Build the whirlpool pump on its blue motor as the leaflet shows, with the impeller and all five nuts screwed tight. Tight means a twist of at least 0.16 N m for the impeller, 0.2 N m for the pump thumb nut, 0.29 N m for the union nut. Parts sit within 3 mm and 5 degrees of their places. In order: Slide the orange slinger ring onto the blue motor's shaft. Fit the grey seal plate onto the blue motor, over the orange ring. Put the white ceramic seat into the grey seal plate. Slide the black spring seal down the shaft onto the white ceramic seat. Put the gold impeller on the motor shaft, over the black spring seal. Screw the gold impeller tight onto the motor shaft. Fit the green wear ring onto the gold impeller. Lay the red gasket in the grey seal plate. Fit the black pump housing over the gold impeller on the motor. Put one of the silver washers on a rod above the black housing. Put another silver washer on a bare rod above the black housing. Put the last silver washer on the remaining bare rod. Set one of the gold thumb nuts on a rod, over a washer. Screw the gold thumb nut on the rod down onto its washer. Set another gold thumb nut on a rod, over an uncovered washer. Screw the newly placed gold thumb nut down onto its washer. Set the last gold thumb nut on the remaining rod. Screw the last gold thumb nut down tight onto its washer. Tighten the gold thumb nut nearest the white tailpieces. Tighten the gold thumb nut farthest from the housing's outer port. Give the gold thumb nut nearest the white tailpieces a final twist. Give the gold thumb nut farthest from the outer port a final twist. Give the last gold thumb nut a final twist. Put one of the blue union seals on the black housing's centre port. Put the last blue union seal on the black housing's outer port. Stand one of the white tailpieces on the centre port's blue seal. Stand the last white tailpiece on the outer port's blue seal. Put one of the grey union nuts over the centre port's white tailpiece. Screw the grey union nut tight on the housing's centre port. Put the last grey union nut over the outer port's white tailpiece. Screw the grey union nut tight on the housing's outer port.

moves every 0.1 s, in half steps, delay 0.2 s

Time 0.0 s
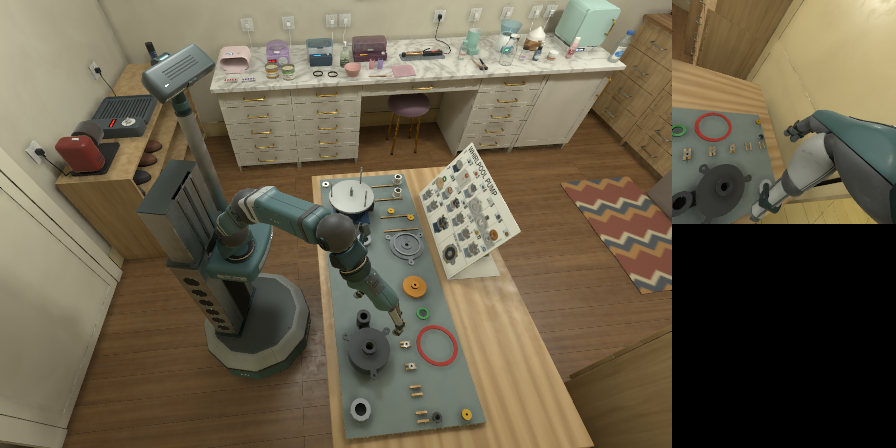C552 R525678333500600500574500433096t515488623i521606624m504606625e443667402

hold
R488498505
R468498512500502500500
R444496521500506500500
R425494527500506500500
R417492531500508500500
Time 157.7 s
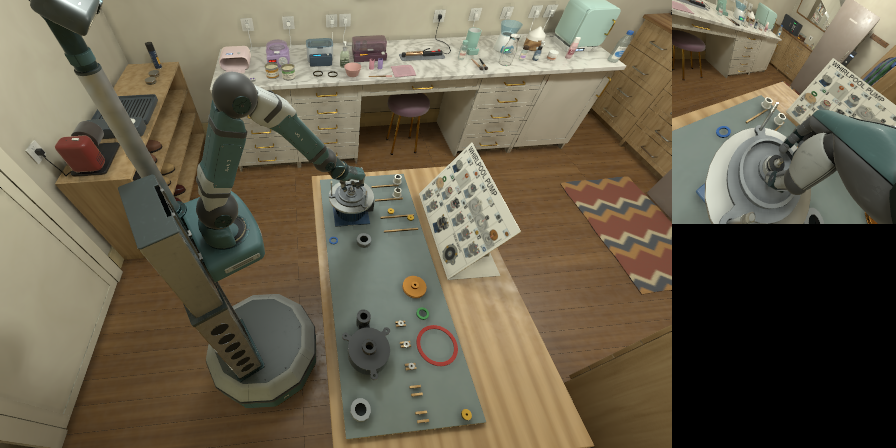C552 R516719474495598517596500528020t515522624i515571626m506543574e444600427

R500468500500500500500
hold
hold
R501500501
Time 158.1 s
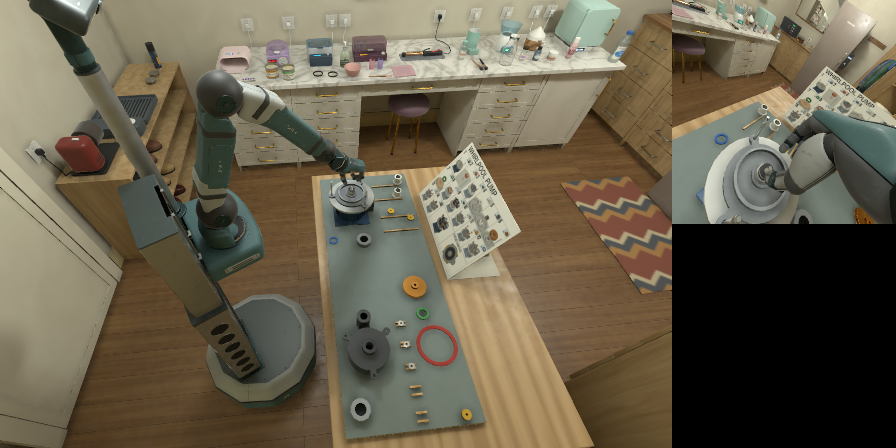C552 R516711474495598517596500528020t515522624i515571626m506543574e438597423

hold
Rt500497501i499505501
Rt500486502i499516502
Rt501475501i500527500
Rt501471498i501527497
Rt501479496i501518496
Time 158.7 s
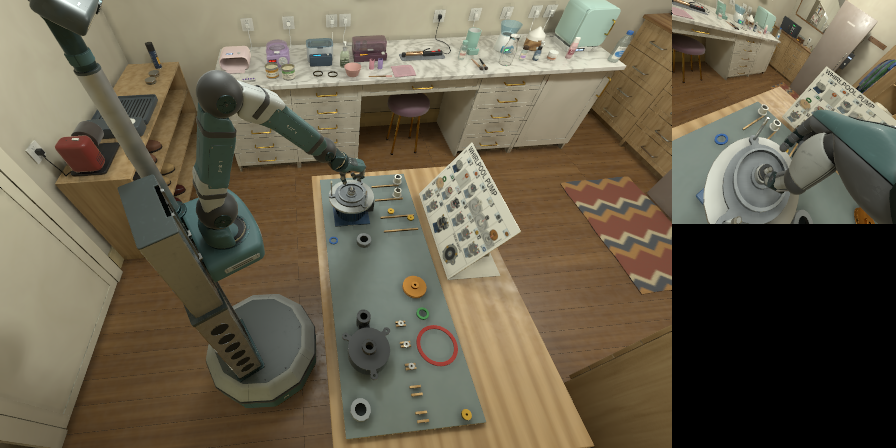C552 R516711474495598517596500528028t514518626i515578627m506544574e438597423

hold
hold
hold
hold
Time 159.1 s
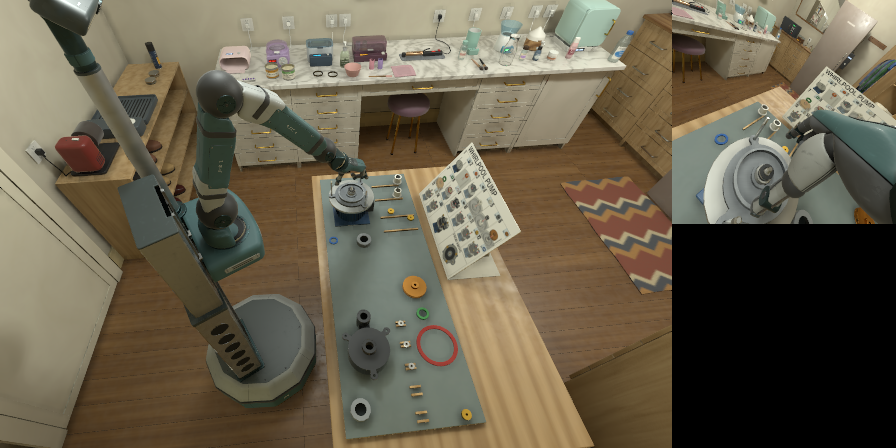C552 R516711474495598517596500528068t516491624i515604624m506544574e438597423

R502498496t500501501i500499500
R509490484500504500500t500516501i500489502
R519482467499506499500t500518498i500487501
R535494443496512498500t500514497i500490500
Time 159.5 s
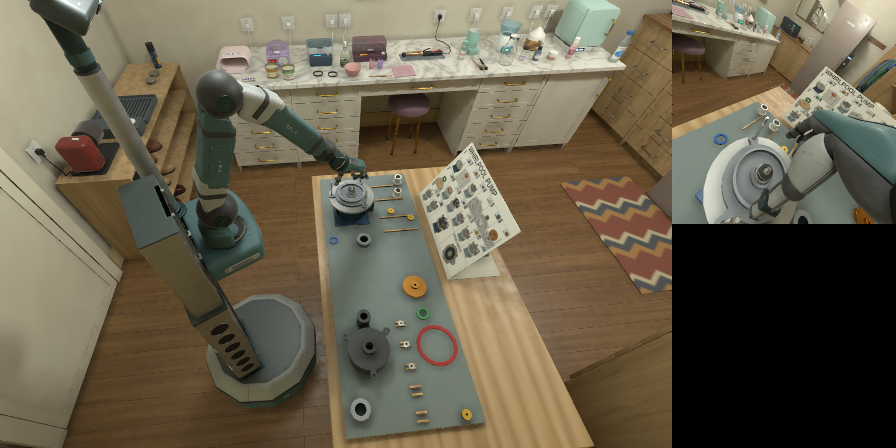C552 R516711473495599516596500528070t515489623i515603625m506544574e437597423

R549514419494516500500t500509492i500496498
R553526410494518500500t501510485i500493488
R555530405494518500500t500511486i500489483
R554530404494518500500t501511490i501490484
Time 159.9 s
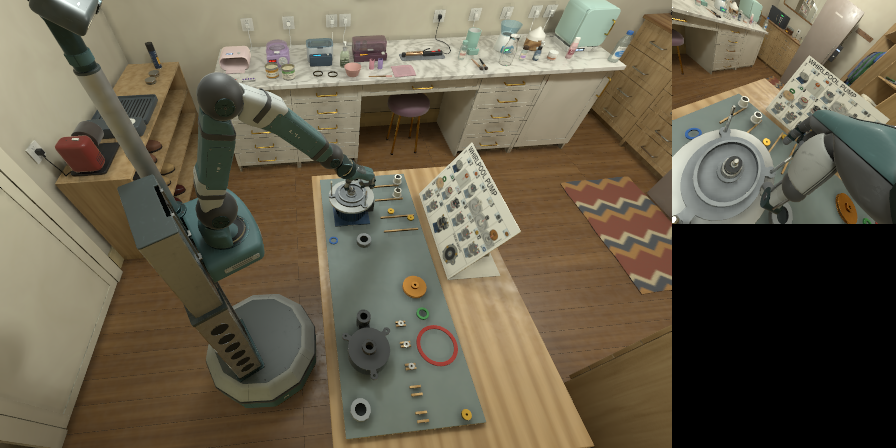C552 R523710462497599515598500520045t515507620i515590626m506544574e439597420

R555530403493516498500t500503497i501491492
R555532403493516498500t500504499i500497497
R555532403494516500500t500503500i500495500
R555530403494516500500t500502499i500499499
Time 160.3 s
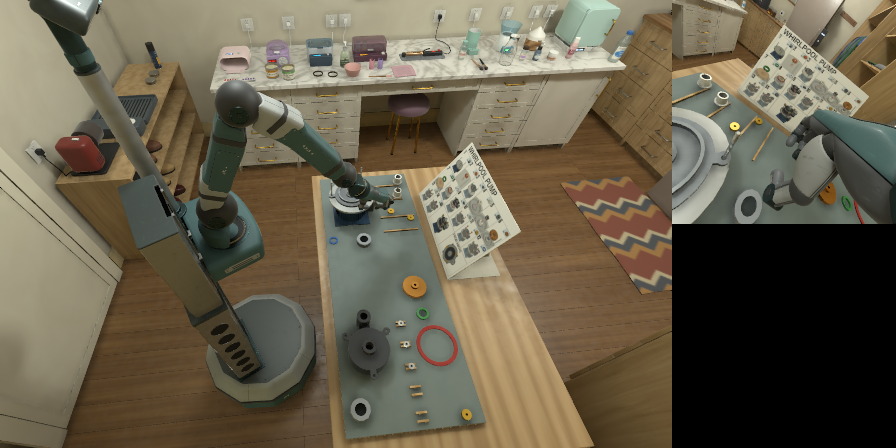C552 R534717443499599511600501507026t517520607i516577608m506544574e448600418

R554530401493514498500t500501500i500497500
R552532402493512498500t500499499i500498499
R554532404494512500500t500501500i500499500
R555530403494512500500i500498500
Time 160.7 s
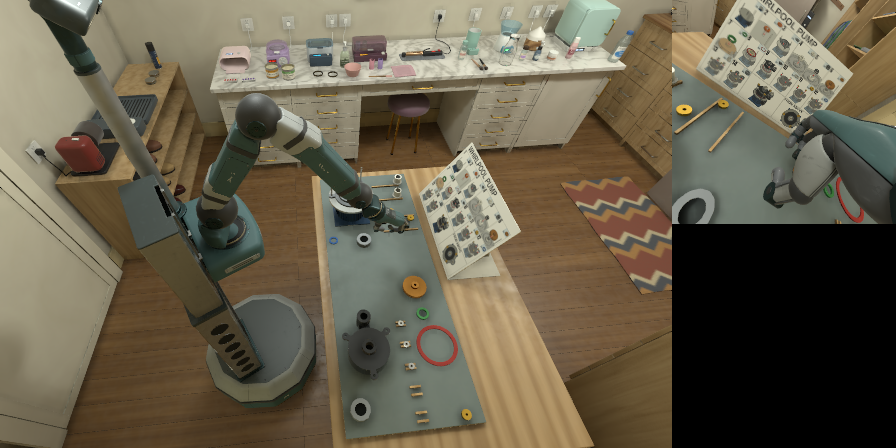C552 R548724421500600507600501495021t516522606i517572607m506544574e459605413

R554532404494512500500t500499500i500500501
R552536405494510500500t500500501
R549542408493508498500i500501500
R543554422496506498500t500501500
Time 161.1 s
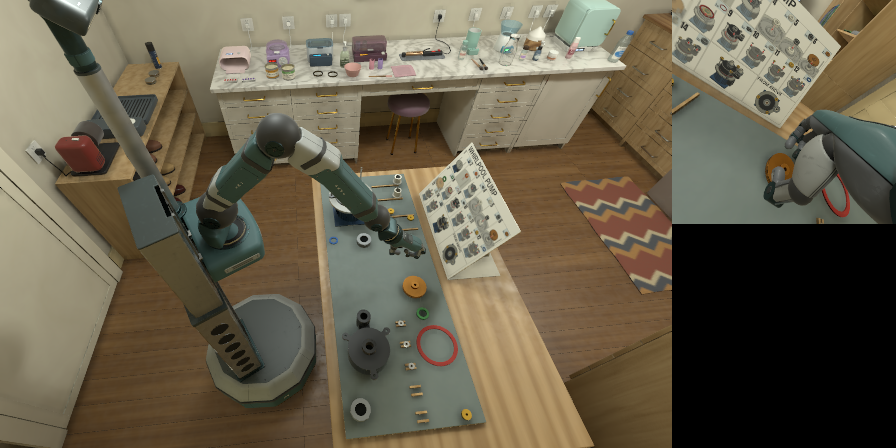C552 R560731401499600503599501486021t516522606i517571608m506544574e469613406

R533562438496506498500
R519556464
R505544485
R499524496
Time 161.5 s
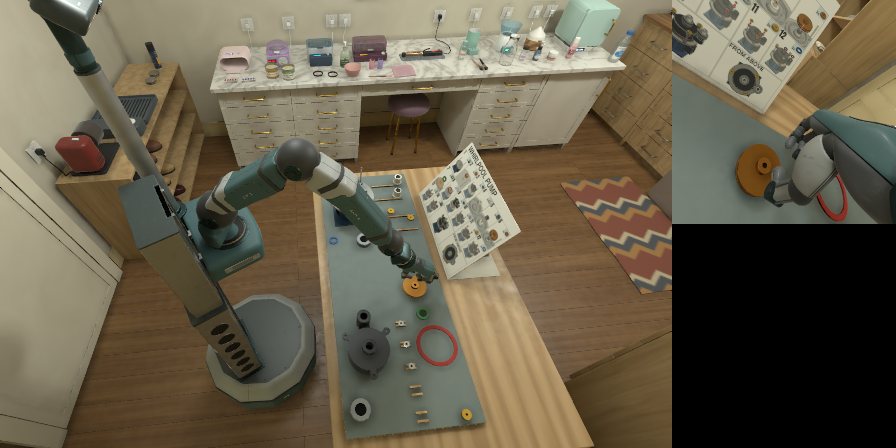C552 R568743386500600500598500481020t516523606i517572608m506544574e480624399

hold
hold
R500500500
hold
hold
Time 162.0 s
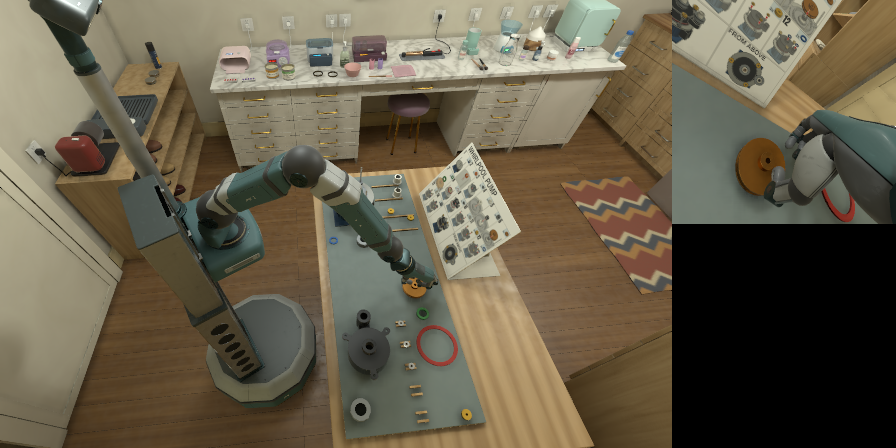C552 R568747385500600500598500481020t516523606i517572608m506544574e483628398

R498514510500498500500
R498528518
R499530514500498500500
R500524506
R499512501
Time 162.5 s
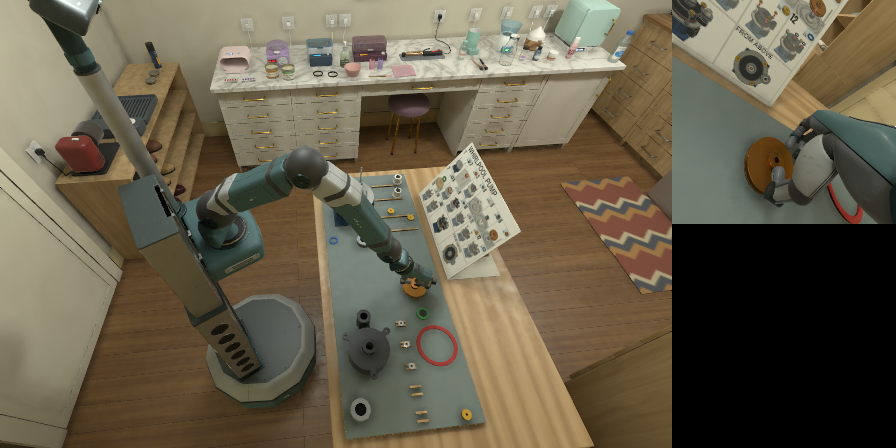C552 R568751388500600500598500482020t516523606i517572608m506544574e484629398

hold
R500502500
hold
R500500500
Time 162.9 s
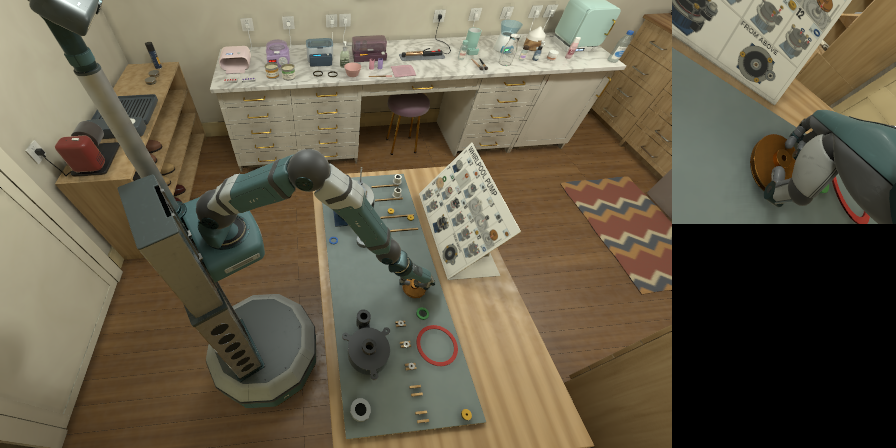C552 R568753388500600500598500483020t516523606i517572608m506544574e485631398

hold
R500502500
hold
Rt501504500i501495500
hold
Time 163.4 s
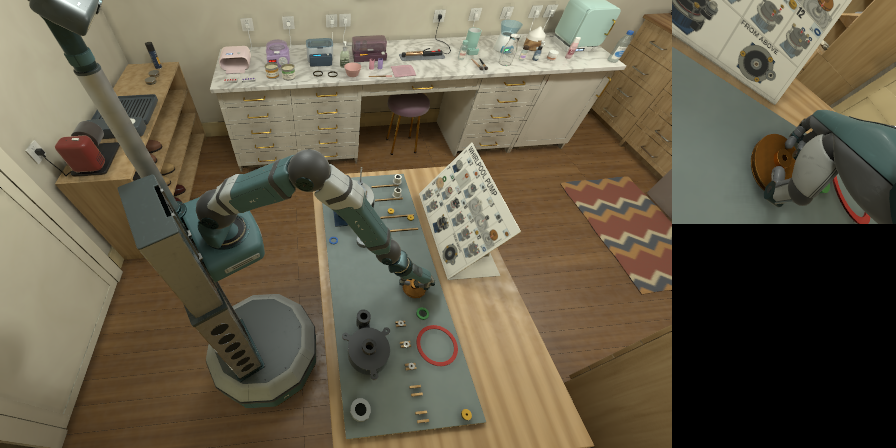C552 R568754388500600500598500483020t516523606i517572608m506544574e486632398

Rt501504500i501495500
Ri500495500
Rt500502500i500495500
Rt500502500i500495500
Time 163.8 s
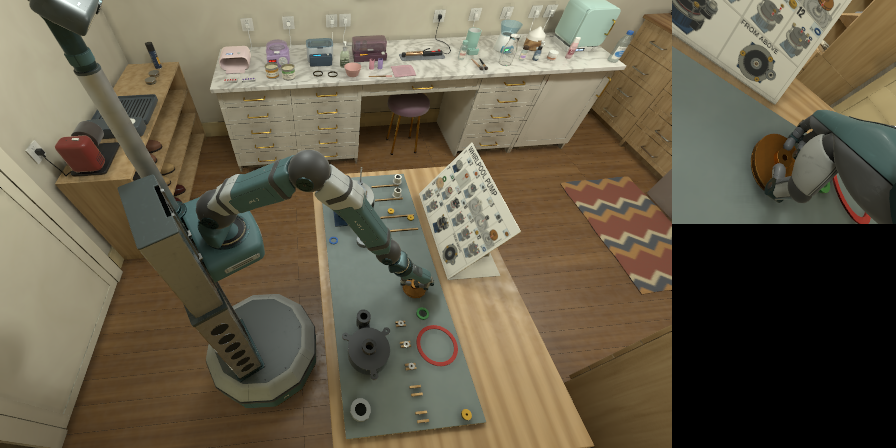C552 R568754388500600500598500483014t517526606i518567608m506544574e486632398

Rt500500499i500498499
R500502500t500506497i501493496m500500498
R500504500t501512495i502488493m501500497
Rt502514495i503486493
Rt502515494i503484492m500500497
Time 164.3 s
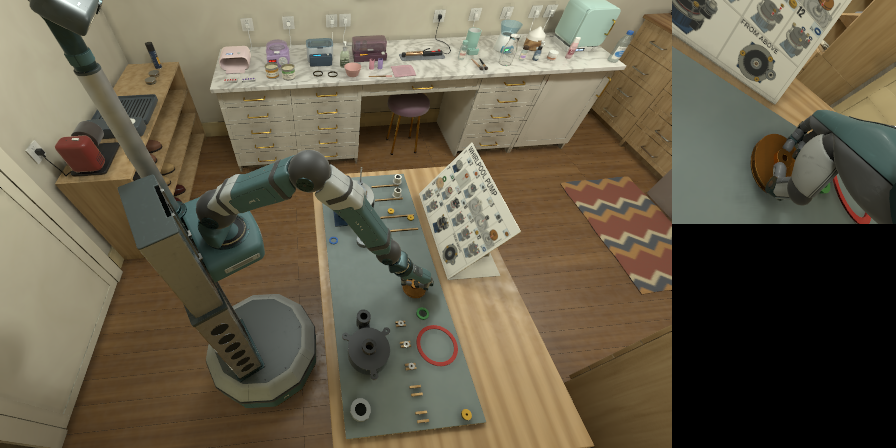C552 R568754388500600500598500483011t517528606i518564607m506543573e486632398

Rm500500497
Rm500500497
R500504500m500500497
hold
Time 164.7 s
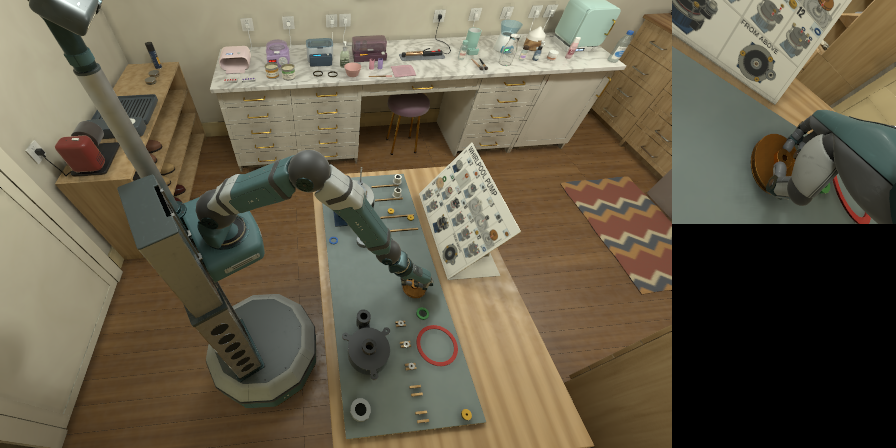C552 R568754388500600500599500483010t517529606i518564608m506544569e486632398

Rm500500497
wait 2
R500498500m500501498
R500490500
R500484500
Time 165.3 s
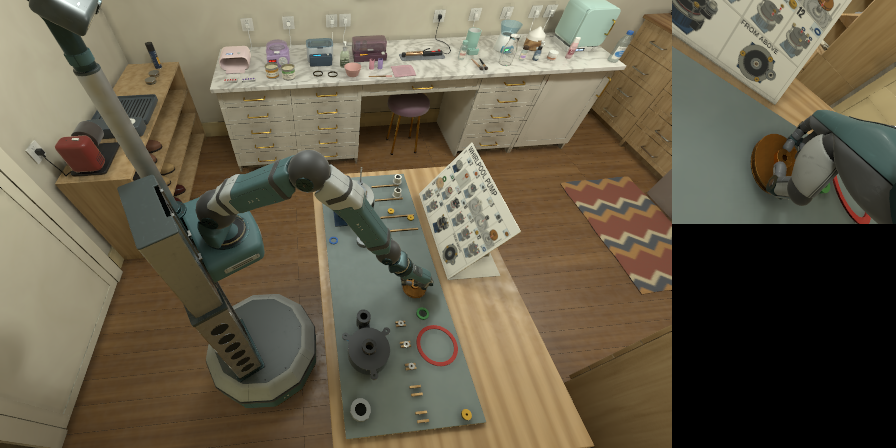C552 R568754388500600500599500483010t517529606i518564608m506544565e486632398

R499476499500500500500
R499462499
R500442500
R500422500
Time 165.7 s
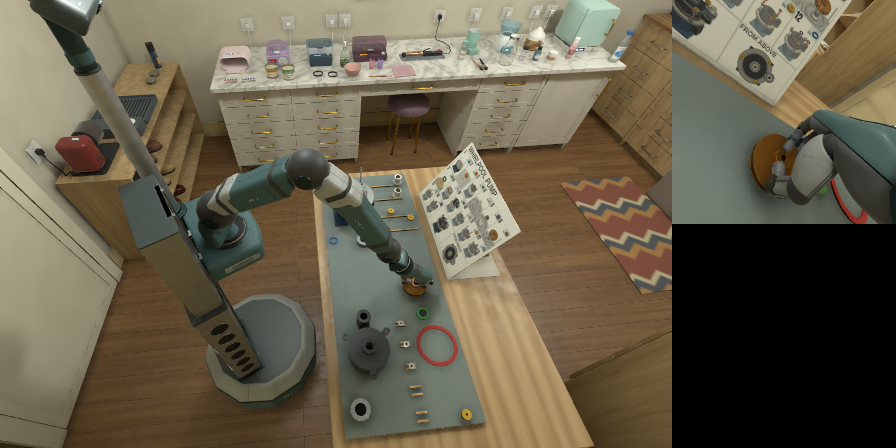C552 R568751388500600500599500483010t519529607i518563608m506545563e485630399

R500404500
R500396503
R498394507
R489400521500496500500
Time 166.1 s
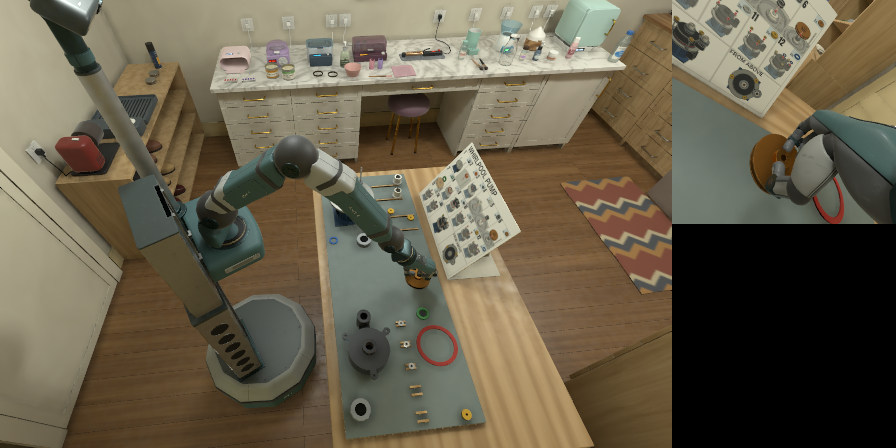C552 R568736388500600500599500483010t519529607i518563608m506545563e477621400

R477408537500492500500
R464428559500490500500
R456450577501486501500
R451470586501484501500
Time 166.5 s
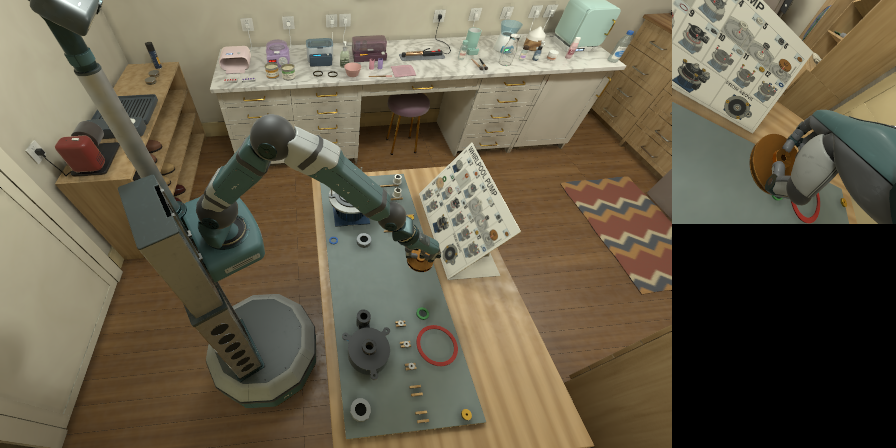C552 R565714392500600500599500485010t519529607i518563608m506545563e465610403

R449484591500482500500
R446492593500482500500
R445494595501482501500
R445492595501480501500
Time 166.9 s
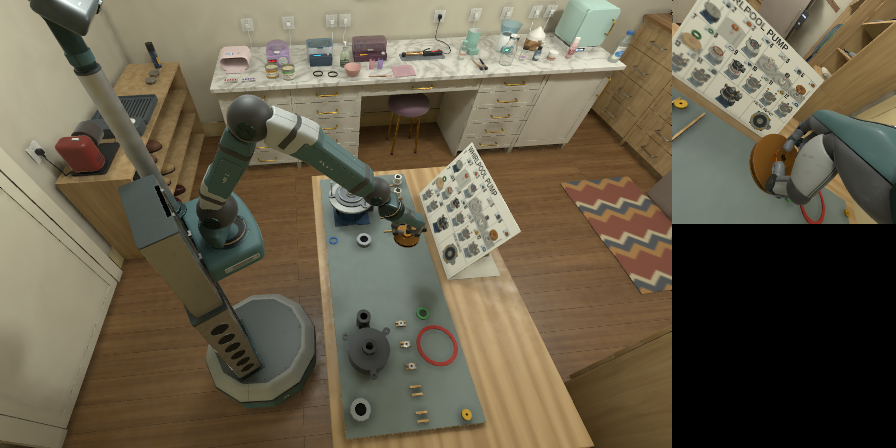C552 R555707409501600500600499497010t519529607i518563608m506545563e454603409

R446492596501478501500
R446492596501478501500t499515492
R446494596501478501500
R445494597501478501500
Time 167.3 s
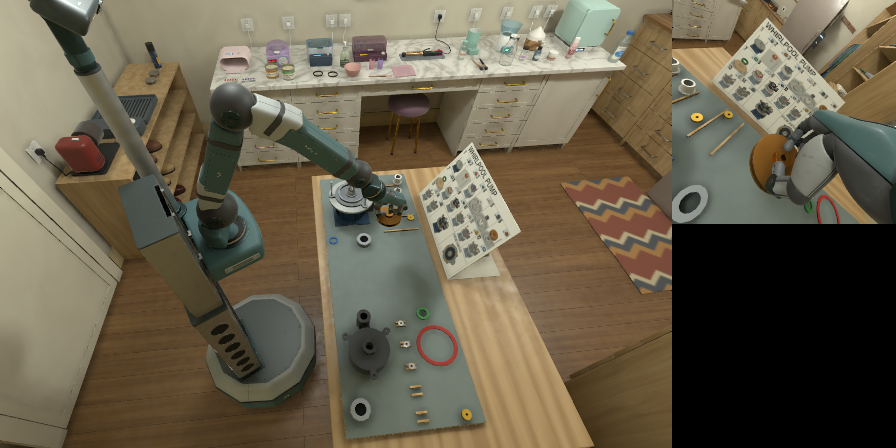C552 R543706429500600500599500512010t519529607i518563608m506545563e445599414

R445492597501476501500
R445492597500476500500
R442496597501476501500
R443500599501476501500
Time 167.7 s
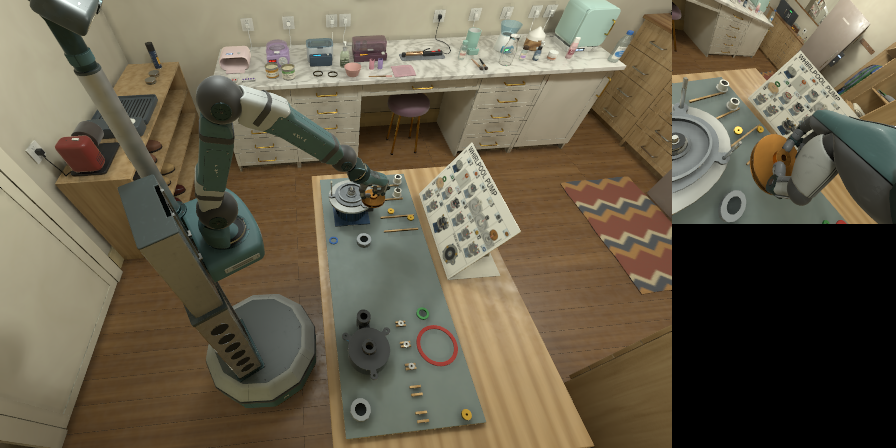C552 R532704448500600500596500528010t518529607i518563608m506545563e438597417

R446508593501476501500
R457530575500480500500
R470550553501486499500
R483552529
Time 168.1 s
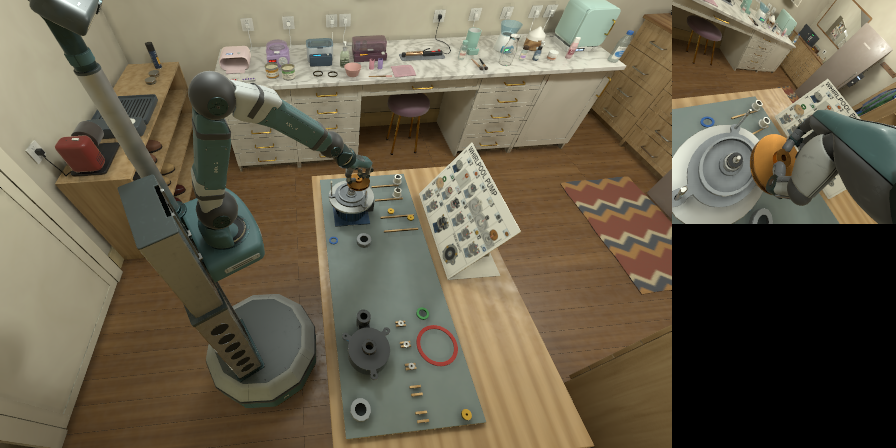C552 R521704465500600500590500543010t518529607i518563608m506545563e435596420

R492540512
R497520505
hold
hold
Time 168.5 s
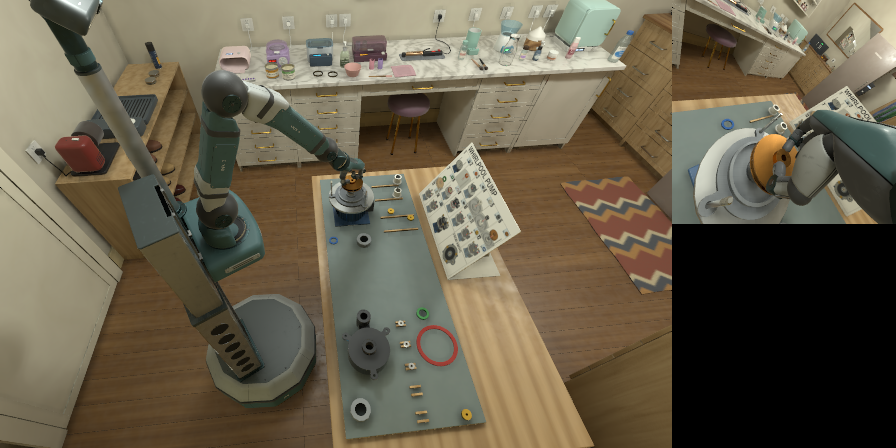C552 R516715474500600500586500551010t518529607i518563609m506545563e440599425

hold
hold
R497502500
R497504500
hold
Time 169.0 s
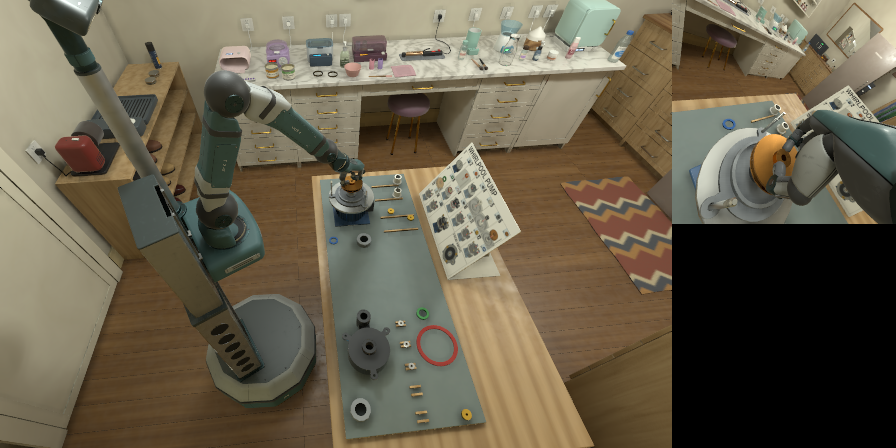C552 R516715474500600500586500551010t518529607i518563609m506545563e441599425

hold
R500498500
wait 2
R500502500
R500506500
R500508500
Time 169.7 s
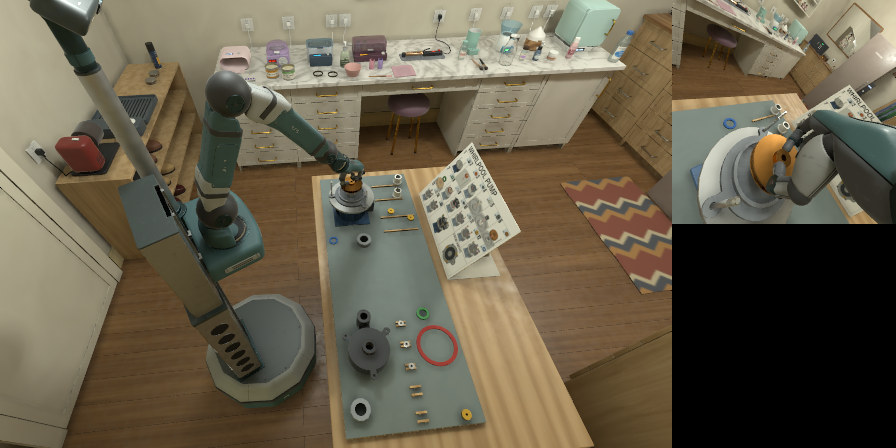C552 R516716474500600500586500551010t518529607i518563609m506545563e441599426

R500506500
R499510499
R499512499
R500498500
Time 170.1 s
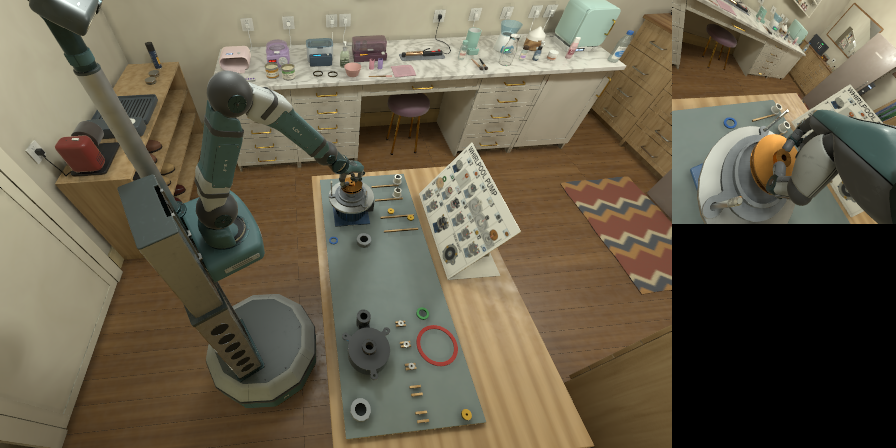C552 R516717474500600500586499551010t518529607i518564608m506545563e442599426

hold
hold
hold
hold
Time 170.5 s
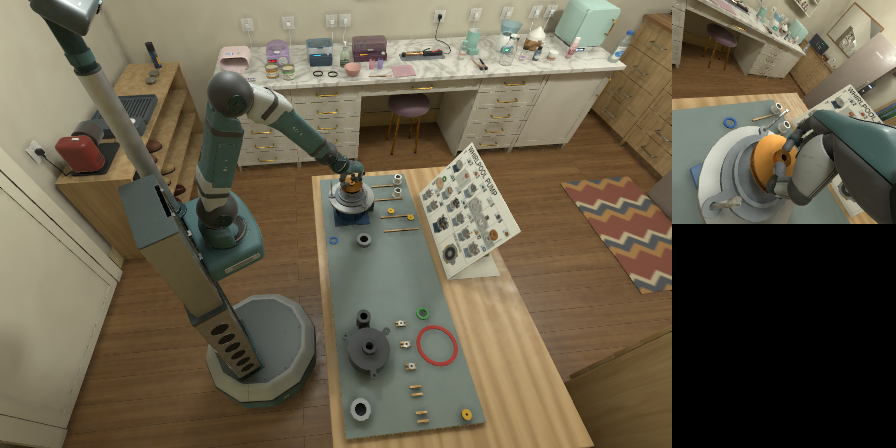C552 R516717474500600500586500551010t517529607i518564609m506545563e442599426

R500498500500500500500
hold
R499502501
R499506501
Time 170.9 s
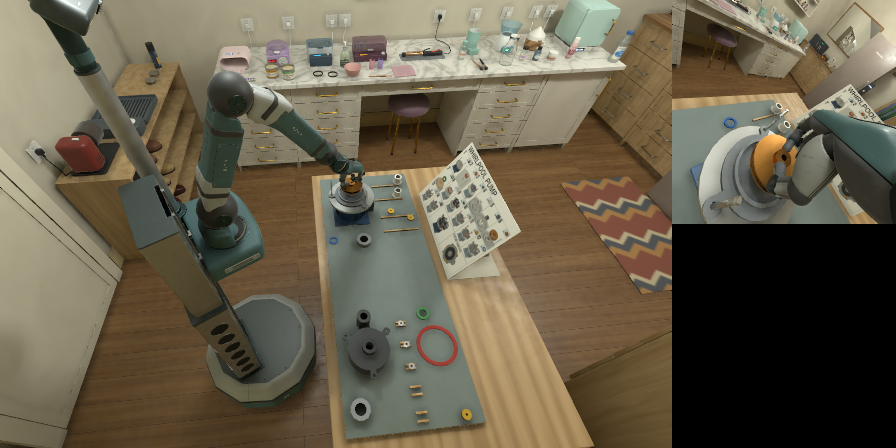C552 R516717474500600500586500551010t517529607i518564609m506545563e442599426

R500508500
R500506500
hold
hold
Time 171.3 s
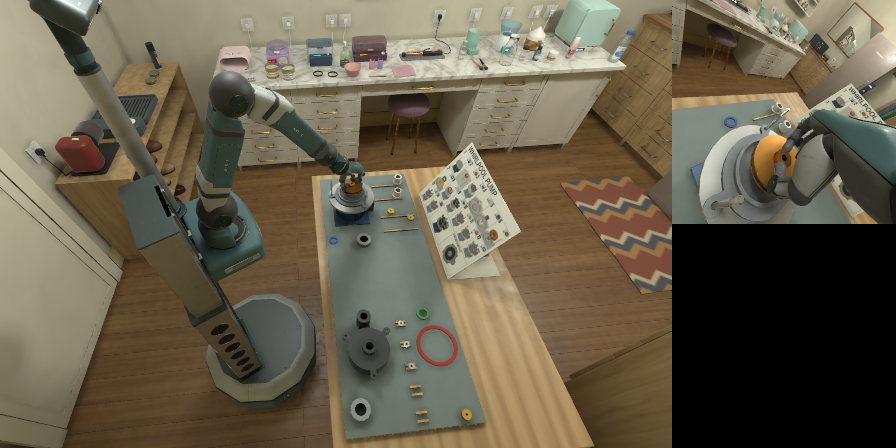C552 R516719474500600500586500551010t517529607i518564609m506545563e443600427

R499498501
hold
hold
hold
R499500501t502511496i503487493
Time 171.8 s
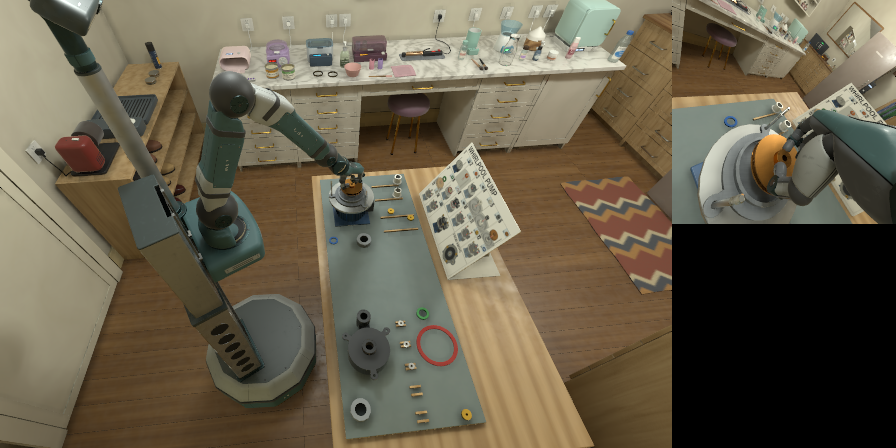C552 R516719474500600501586500550010t516529607i518564609m506545563e443600427

Rt501504499i501495498
Rt500499500i500501500
Rt500496501i499503500
Rt500495500i499506500
Rt500493499i499507499m500499505
